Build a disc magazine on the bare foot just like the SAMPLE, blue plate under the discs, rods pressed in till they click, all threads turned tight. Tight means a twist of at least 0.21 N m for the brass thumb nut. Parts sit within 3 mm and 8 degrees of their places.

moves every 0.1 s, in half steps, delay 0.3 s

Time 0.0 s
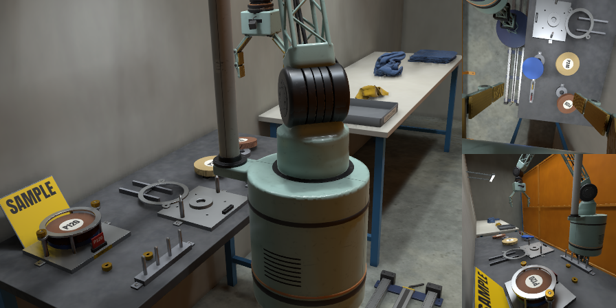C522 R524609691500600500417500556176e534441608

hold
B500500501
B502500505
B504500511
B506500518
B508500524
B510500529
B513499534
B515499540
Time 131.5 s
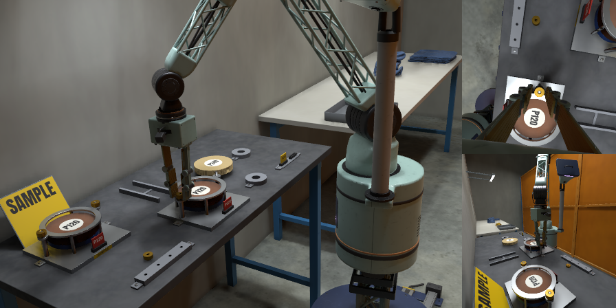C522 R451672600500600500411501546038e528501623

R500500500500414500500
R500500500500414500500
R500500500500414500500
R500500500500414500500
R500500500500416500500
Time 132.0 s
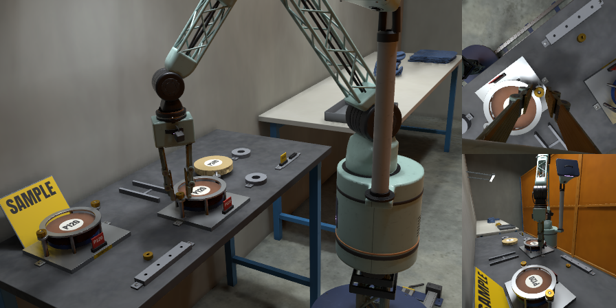C522 R451672600500600500404500471038e528501622

R500500500500416500500
R500500500500416500500
R500500500500414500500
R500500500500414500500
R500500500500414500500
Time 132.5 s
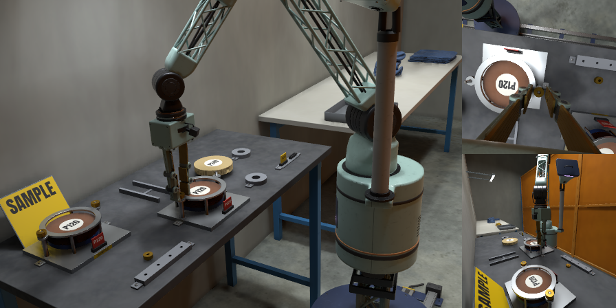C522 R451672600500600500452500412038e528501622

R500500500500414500500
R500500500500416500500
R500500500500416500500
R500500500500414500500
R500500500500414500500
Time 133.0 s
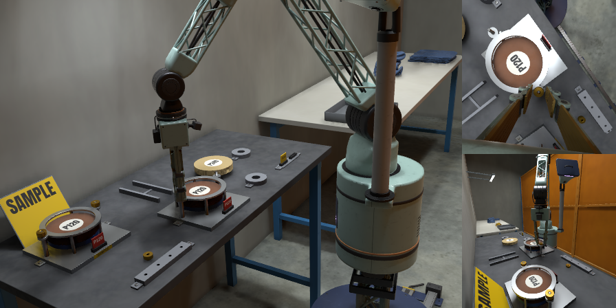C522 R451672600500600500527500404038e528500622

R500500500500414500500
R500500500500414500500
R500500500500414500500
R500500500500416500500
R500500500500416500500
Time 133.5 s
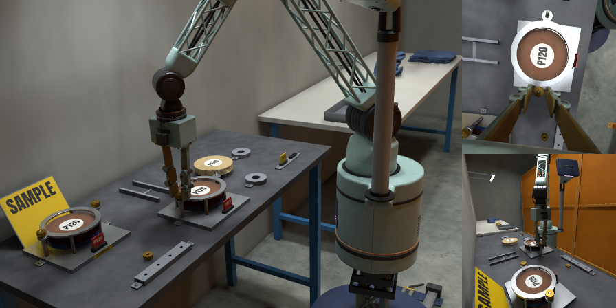C522 R451672600500600500586500449038e528500623

R500500500500414500500
R500500500500414500500
R500500500500414500500
R500500500500414500500
R500500500500416500500
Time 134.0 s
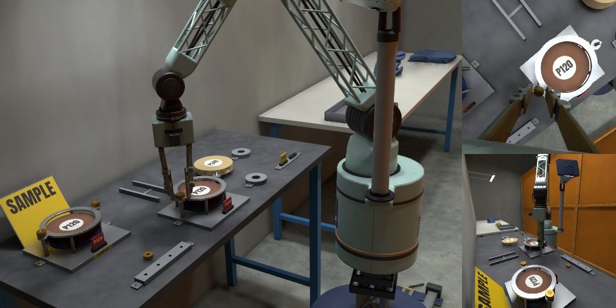C522 R451672600500600500597500524038e528500623

R500500500500416500500
R500500500500414500500
R500500500500416500500
R500500500500424500500
R500500500500436500500
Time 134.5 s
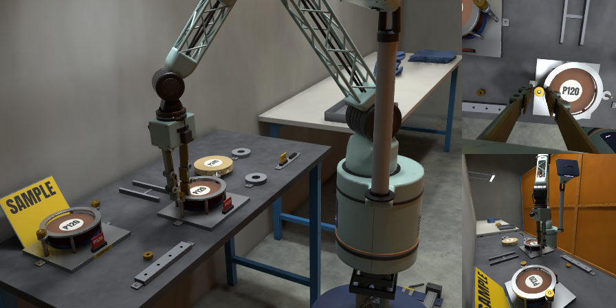C522 R451672600500600500553500585038e528501622

R500500500500460500500
R500500500500484500500
hold
hold
R500500500500500500474
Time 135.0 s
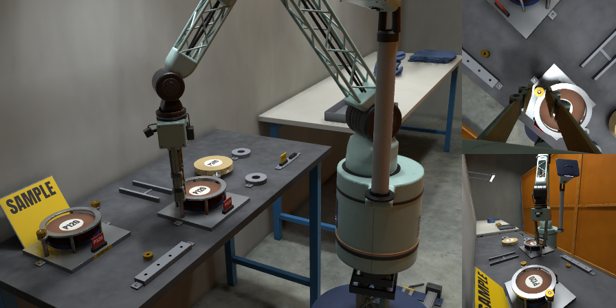C522 R451672600500600500495500600038e528501622

hold
hold
hold
hold
hold
R500500500498510500500
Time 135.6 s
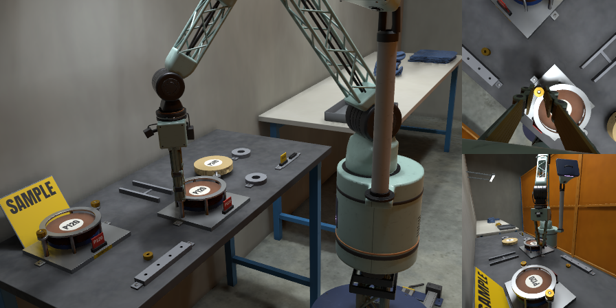C522 R451672600500600500493500600027e528501622

R500500500498530500500
R500500500500554500500
R500500498500572500500
R500500498500582500500
R500500500500584500500
R500500500500584500500
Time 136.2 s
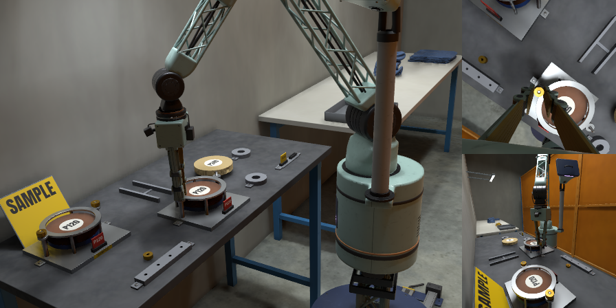C522 R451672600500600500507500600027e528501623

R500500500500586500500
R500500500500586500500
R500500500500586500500
R500500500498584500500
R500500500500586500500
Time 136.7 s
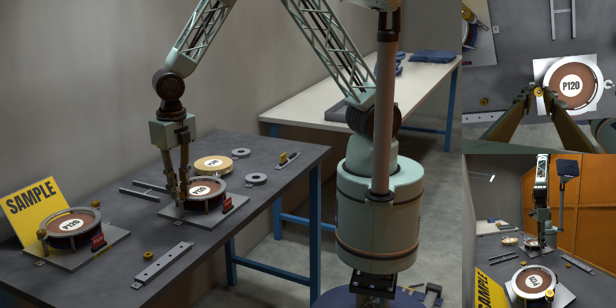C522 R451672600500600500578500563027e528501622

R502500500500586500500
R502500500500586500500
R502500500498584500500
R502500500500586500500
R502500500500586498500
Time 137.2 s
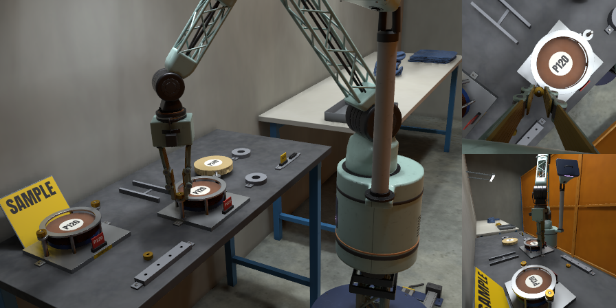C522 R451672600500600500600500491027e528501622

R502500500500586498500
R502500500500584500500
R502500500500586500500
R502500500498586498500
R502500500498586498500
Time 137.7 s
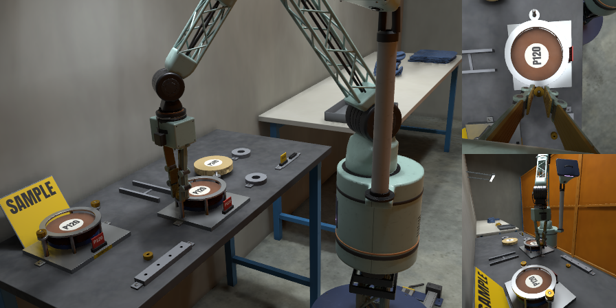C522 R451672600500600500565500424027e528501623

R502500498500584500500
R502500498500586500500
R502500498500586500500
R502500500498586498500
R502500498498584500500
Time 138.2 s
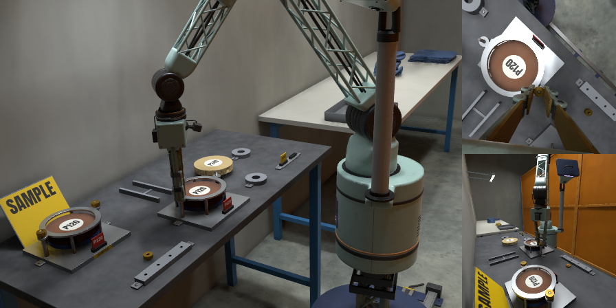C522 R451672600500600500494500400027e528501622

R502500498498584500500
R502500498500586500500
R502500498500586500500
R502500498498586498500
R502500498498586500500
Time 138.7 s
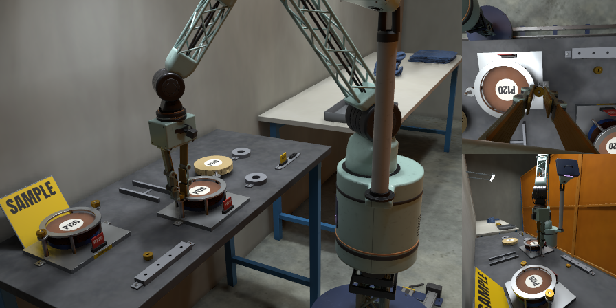C522 R451672600500600500426500432026e528501623

R502500498498586500500
R502500498500584500500
R500500498500584500500
R500500498500586500500
R500500498500586500500
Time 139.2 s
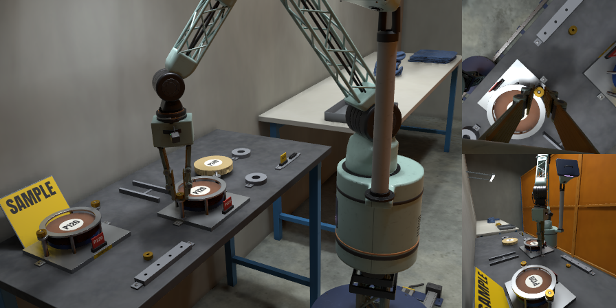C522 R451672600500600500400500503026e528501623

R500500498500582500500
R500500498498572500500
R500500498498556500500
R500500498500532500500
hold
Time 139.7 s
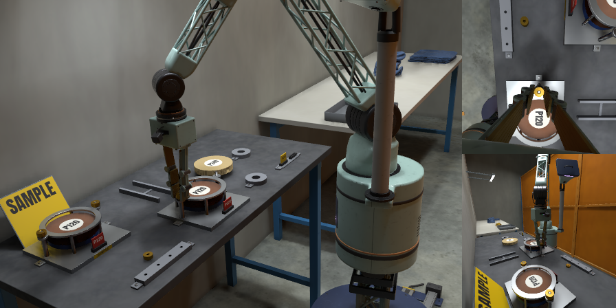C522 R451672600500600500430500571026e528501622

hold
R500498498498498500511
hold
hold
hold
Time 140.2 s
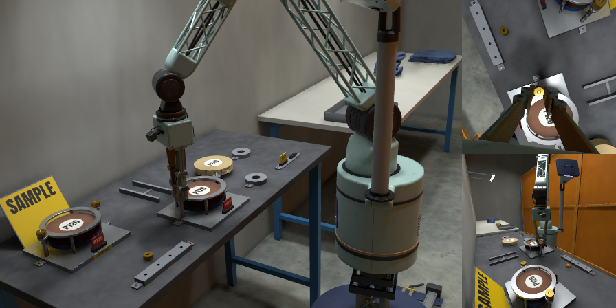C522 R451672600500600500451500587026e528501622

hold
R500500502500484500500
R500502502500460500500
R500502500500438500500
R500500500500422500500
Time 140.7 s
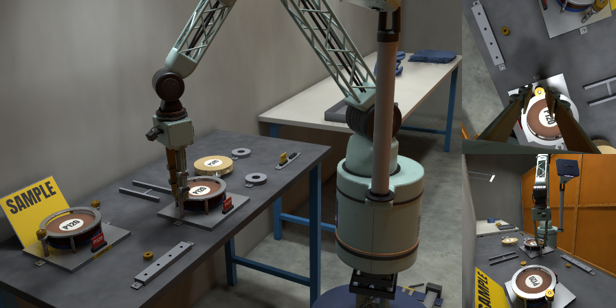C522 R451672600500600500450501587038e528501623

R500498500500416500500
R500500500500414500500
R500500500500414500500
R500500500500414500500
R500500500500416500500
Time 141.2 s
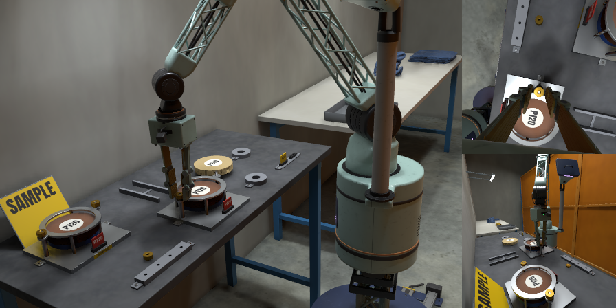C522 R451672600500600500409500541038e528501623

R500500500500416500500
R500500500500414500500
R500500500500414500500
R500500500500416500500
R500500500500416500500
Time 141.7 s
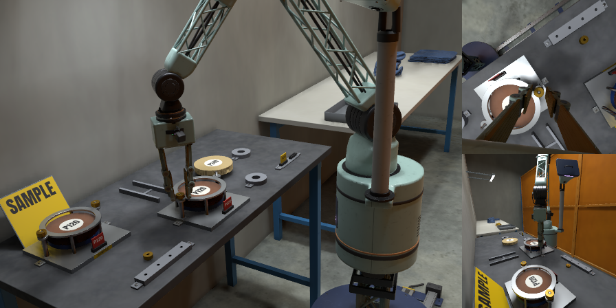C522 R451672600500600500406500466038e527501622

R502500500500414500500
R500500500500414500500
R500500500500414500500
R500500500500414500500
R500500500500414500500
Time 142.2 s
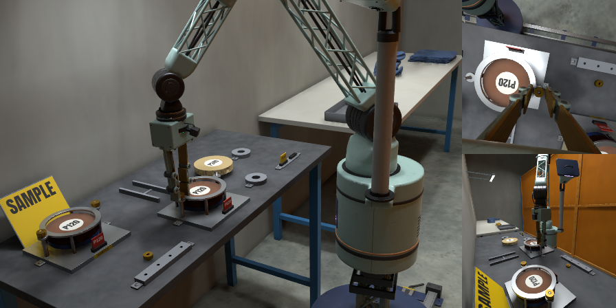C522 R451672600500600500450500414038e528501622

R500500500500416500500
R500500500500416500500
R500500500500414500500
R500500500500414500500
R500500500500414500500
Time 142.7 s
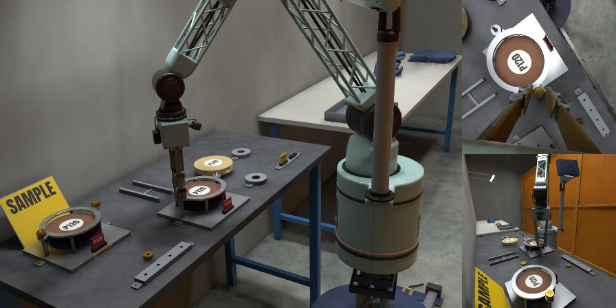C522 R451672600500600500531500405038e528501622

R500500500500414500500
R500500500500414500500
R500500500500416500500
R500500500500416500500
R500500500500414500500
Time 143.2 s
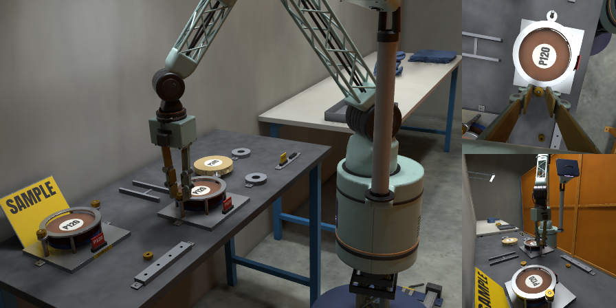C522 R451672600500600500589500454038e528501622

R500500500500414500500
R500500500500414500500
R500500500500416500500
R500500500500416500500
R500500500500414500500
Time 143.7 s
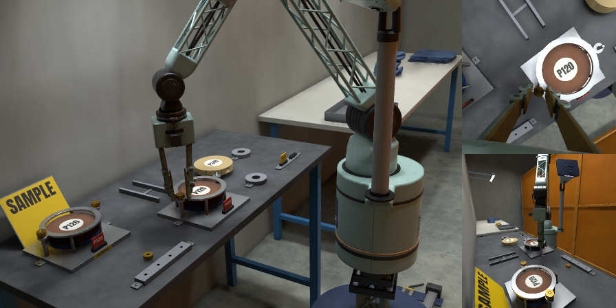C522 R451672600500600500598500522038e528501622

R500500500500414500500
R500500500500414500500
R500500500500414500500
R500500500500422500500
R500500500500432500500
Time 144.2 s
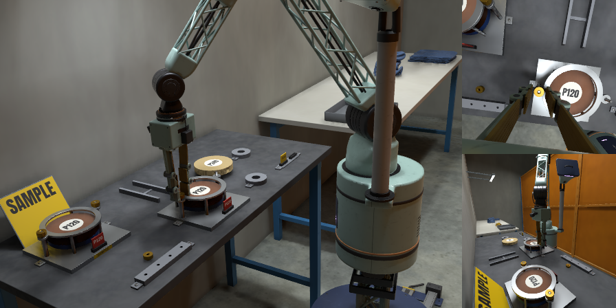C522 R451672600500600500548500588038e528501622

R500500500500454500500
hold
hold
R500500500500502500474
hold
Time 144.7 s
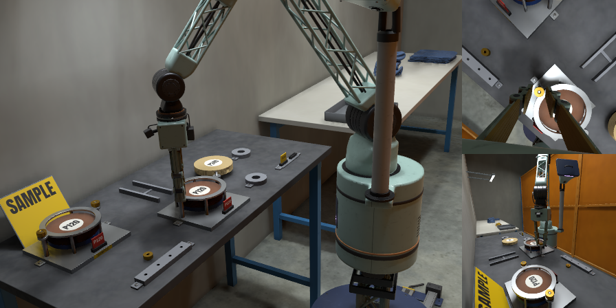C522 R451672600500600500492500600038e528501622

hold
hold
hold
R500500500500514500500
R500500500500536500500
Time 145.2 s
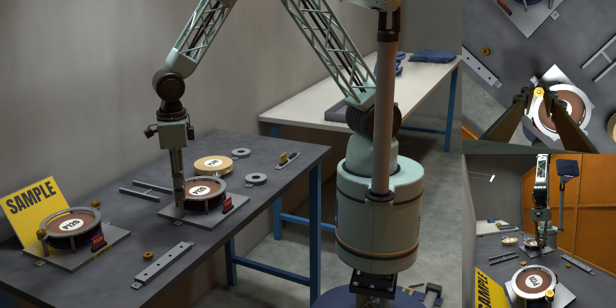C522 R451672600500600500493500600027e528501622

R500500500500560500500
R500500500500576500500
R500500500500584500500
R500500500500584500500
R500500500500586500500
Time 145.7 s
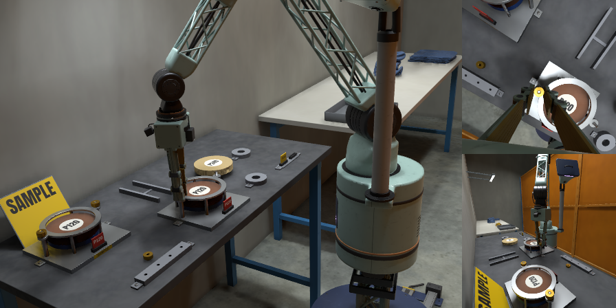C522 R451672600500600500523500597027e528501622

R500500500500586500500
R500500500500586500500
R500500500500586500500
R500500500500586500500
R502500500500584500500
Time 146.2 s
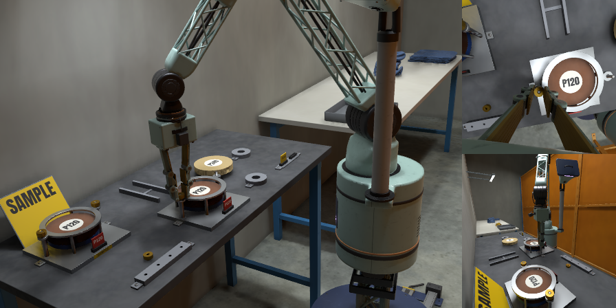C522 R451672600500600500584500554027e528501622

R502500500500584500500
R502500500500586500500
R502500500500586500500
R502500500500586500500
R502500500500586500500
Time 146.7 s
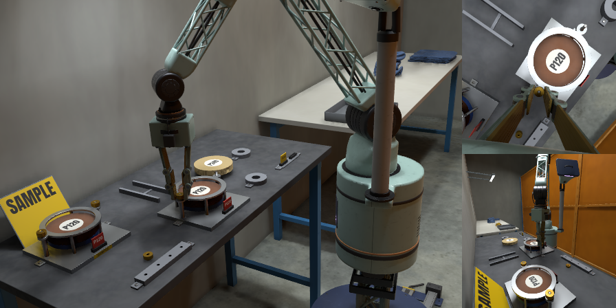C522 R451672600500600500599500488027e527501622

R502500500500586500500
R502500500500586500500
R502500500500586500500
R502500500500586500500
R502500498500586500500
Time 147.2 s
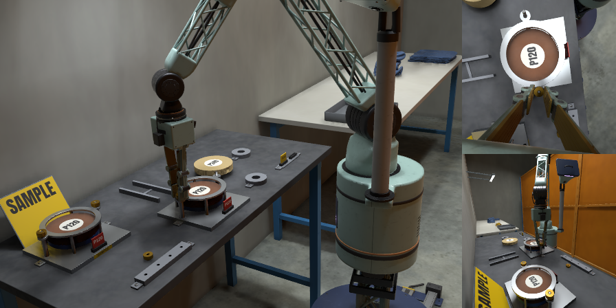C522 R451672600500600500562500422027e527501622

R502500498500586500500
R502500498500584498500
R502500498500584498500
R502500498500586500500
R502500498500586500500
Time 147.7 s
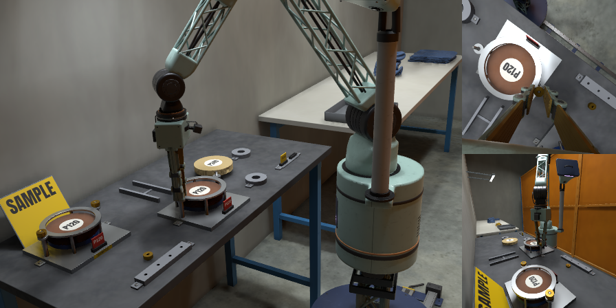C522 R451672600500600500482500402027e528501622

R502500498498586500500
R502500498498586498500
R502500498498586500500
R502500498500586500500
R502500498500586500500
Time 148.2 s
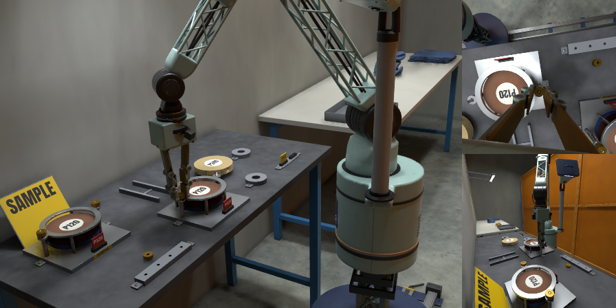C522 R451672600500600500419500442027e528501622

R502500498500586500500
R500500498498584500500
R500500498498586500500
R500500498498586500500
R500500498500586500500
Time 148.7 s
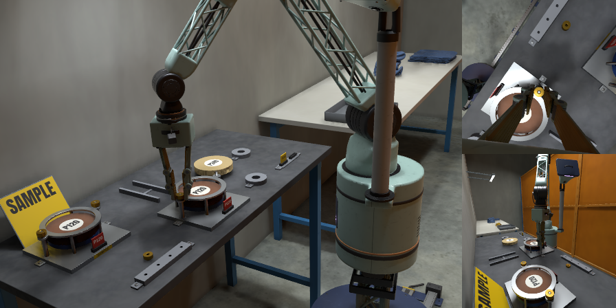C522 R451672600500600501401500516027e528501622

R500500498500578500500
R500500498500568500500
R500500498500548500500
R500500498500524500500
hold
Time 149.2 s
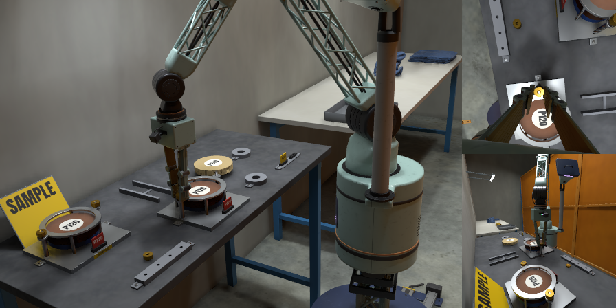C522 R451672600500600500437500578027e527501622

hold
R500500498500498500511
hold
hold
R500500500500500500500
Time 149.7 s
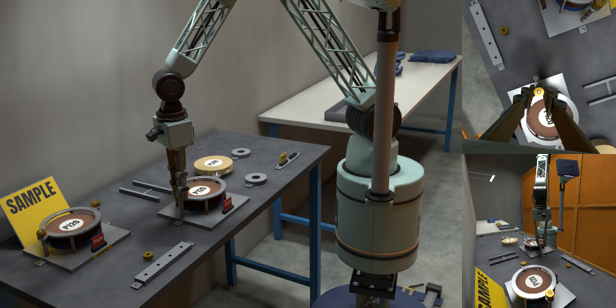C522 R451672600500600500451500587027e527501622

R500500500500496500500
R500500500500476500500
R500500500500454500500
R500500502500432500500
R500500500500420500500
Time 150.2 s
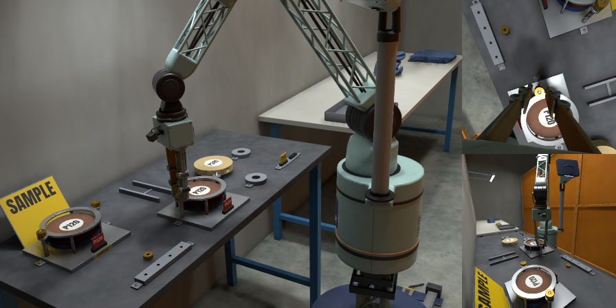C522 R451672600500600500449500586038e527501622

R500500500500414500500
R500500500500414500500
R500500500500412500500
R500500500500412500500
R500500500500414500500
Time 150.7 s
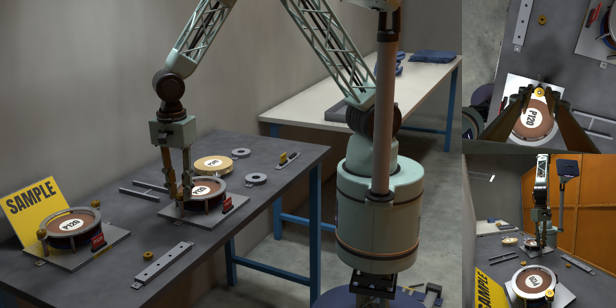C522 R451672600500600500410500544038e527501622

R500500500500414500500
R500500500500414500500
R500500500500414500500
R500500500500414500500
R500500500500414500500
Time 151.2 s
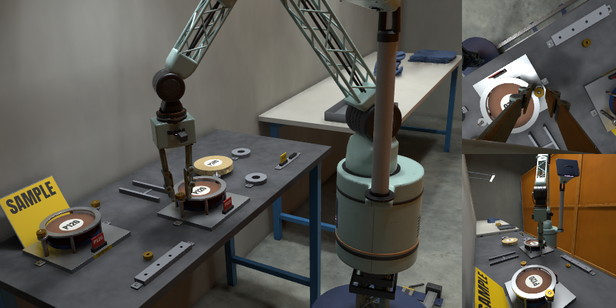C522 R451672600500600500408500460038e528501622

R500500500500412500500
R500500500500414500500
R500500500500414500500
R500500500500414500500
R500500500500414500500
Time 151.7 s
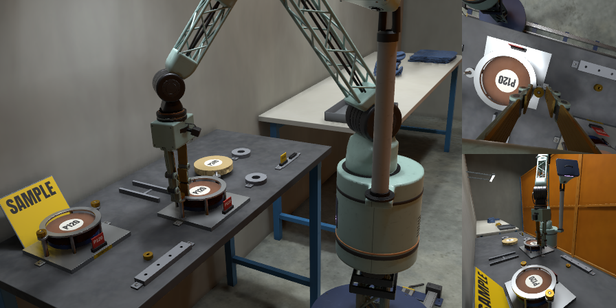C522 R451672600500600500463500407038e528501622

R500500500500414500500
R500500500500412500500
R500500500500412500500
R500500500500414500500
R500500500500414500500
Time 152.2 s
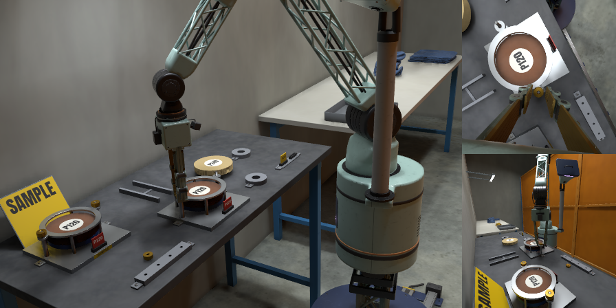C522 R451672600500600500539500408038e527501623

R500500500500414500500
R500500500500414500500
R500500500500414500500
R500500500500414500500
R500500500500414500500
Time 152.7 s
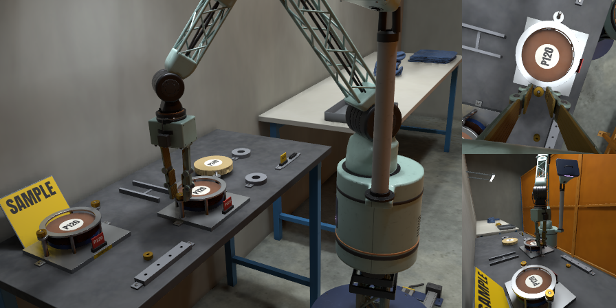C522 R451672600500600500593500462038e527501623

R500500500500414500500
R500500500500412500500
R500500500500412500500
R500500500500414500500
R500500500500414500500
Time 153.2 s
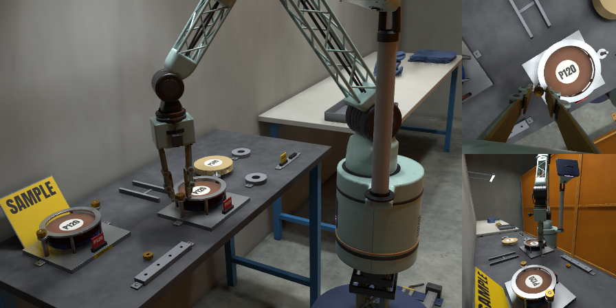C522 R451672600501600500592499538038e527501622

R500500500500414500500
R500500500500416500500
R500500500498428500500
R500500500498444500500
R500500502500470500500
